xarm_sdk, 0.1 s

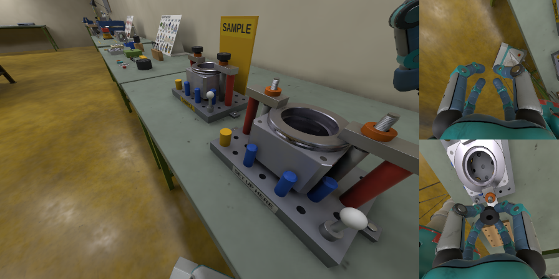R 306 -107 1000, 0 0 -100, -20 -98 0, 27, tips 0 -20 123, 21 0 122, 0 21 122, -20 0 122. L 313 444 1110, 1 0 -100, 88 -47 0, 24, tips 0 19 123, 19 0 123, 0 -19 123, -19 0 124. Base. Camera 157 26 1033, 71 23 -66, 31 -95 0
right.set_servo_cartesian([305.6, -107.4, 1000.1, 179.9, -0.1, -11.5])
right.set_gripper_position(181)
right.move_thumb(0.0, -19.7, 122.5)
right.move_index(20.9, 0.0, 122.0)
right.move_middle(0.0, 20.6, 122.3)
right.move_ring(-19.5, 0.0, 122.0)
left.set_servo_cartesian([313.3, 443.7, 1109.6, 179.8, -0.2, 62.1])
left.set_gripper_position(163)
left.move_thumb(0.0, 18.9, 122.8)
left.move_index(18.9, 0.0, 123.4)
left.move_middle(0.0, -18.7, 122.9)
left.move_ring(-19.3, 0.0, 123.5)
base.move(0.0, 0.0, 0.0)

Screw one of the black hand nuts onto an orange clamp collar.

right.set_servo_cartesian([316.0, -102.0, 990.3, 179.9, -0.1, -11.5])
right.set_gripper_position(83)
right.move_thumb(0.0, 1.6, 110.3)
right.move_index(-7.8, 0.0, 105.1)
right.move_middle(0.0, -9.9, 103.2)
right.move_ring(8.9, 0.0, 104.4)
left.set_gripper_position(167)
left.move_thumb(0.0, 19.0, 122.8)
left.move_index(19.1, 0.0, 123.4)
left.move_middle(0.0, -18.8, 122.9)
left.move_ring(-19.4, 0.0, 123.5)
base.move(0.0, -0.1, 0.0)
